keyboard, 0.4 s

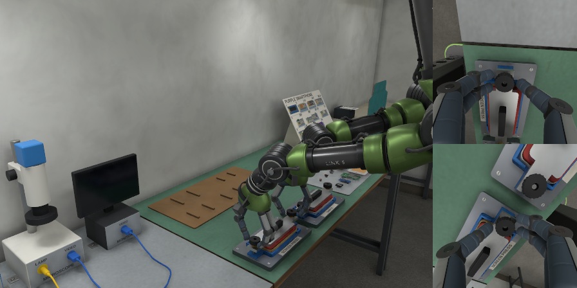R 223 504 933, 3 100 0, 100 -3 -4, 35, tips 0 -27 146, 12 25 147, -12 26 147. L 96 504 784, 3 100 -3, -73 4 68, 35, tips 0 27 146, 12 -25 147, -12 -25 146. Base. Camera 569, 0 30 95, 100 1 0

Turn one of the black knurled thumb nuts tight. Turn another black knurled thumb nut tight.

R> x11 thumb 0 5 0 index 0 -5 0 middle 0 -7 0 L> x11 thumb 0 -7 0 index 0 5 0 middle 0 3 0
